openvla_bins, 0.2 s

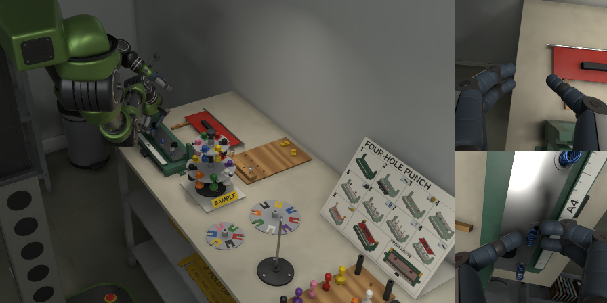R -282 -81 2104, -2 81 58, -57 47 -68, 20, tips 0 -19 129, 12 18 130, -12 18 130. L -252 -271 2234, 58 37 73, 53 51 -68, 40, tips 0 29 146, 12 -28 146, -12 -28 147. Base. Camera 2038, 2 -81 -58

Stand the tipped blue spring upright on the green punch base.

128 129 128 128 128 128 40 128 128 128 128 128 128 128 128 128 128 128 128 128 128 128 80 128 128 128 128 128 128 128 128 128 128 128 128
